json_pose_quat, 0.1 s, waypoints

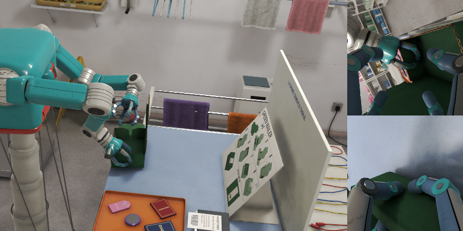R 462 -133 35, 71 -5 -71, -45 73 -51, 10, tips 0 -13 120, 14 0 120, 0 11 119, -11 0 121. L 430 51 129, -23 -87 -43, -37 49 -79, 73, tips 0 43 123, 43 0 124, 0 -43 123, -44 0 124. Base. Camera 481 -1591 1087, 9 87 -49, 99 -5 9
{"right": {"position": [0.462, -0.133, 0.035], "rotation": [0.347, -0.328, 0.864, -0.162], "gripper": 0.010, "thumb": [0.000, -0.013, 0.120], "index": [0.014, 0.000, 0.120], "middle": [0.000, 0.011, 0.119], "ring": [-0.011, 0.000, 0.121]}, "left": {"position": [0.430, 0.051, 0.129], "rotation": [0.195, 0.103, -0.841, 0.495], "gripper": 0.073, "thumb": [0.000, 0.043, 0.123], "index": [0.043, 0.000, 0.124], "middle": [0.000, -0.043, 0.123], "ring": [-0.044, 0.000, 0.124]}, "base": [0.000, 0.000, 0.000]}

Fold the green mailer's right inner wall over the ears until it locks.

{"right": {"position": [0.451, -0.135, 0.029], "rotation": [0.337, -0.305, 0.874, -0.173], "gripper": 0.000, "thumb": [0.000, 0.000, 0.112], "index": [-0.009, 0.000, 0.105], "middle": [0.000, -0.009, 0.105], "ring": [0.011, 0.000, 0.104]}, "left": {"position": [0.431, 0.039, 0.127], "rotation": [0.157, -0.027, -0.906, 0.392], "gripper": 0.074, "index": [0.044, 0.000, 0.124], "middle": [0.000, -0.044, 0.123]}}
